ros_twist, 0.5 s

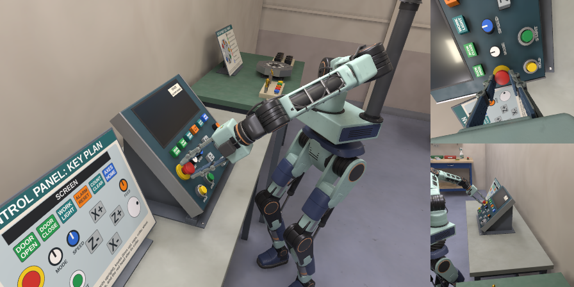R 684 211 971, 54 -46 -71, -54 46 -70, 36. Base. Camera 991 962 1480, -39 -79 -47, -91 40 9

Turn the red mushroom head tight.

twist: {linear: {x: -0.001, y: 0.003, z: -0.003}, angular: {x: 0.12, y: -0.08, z: -0.13}}
gripper: {position: 0.027}
cmd_vel: {linear: {x: 0.000, y: 0.000}, angular: {z: 0.000}}
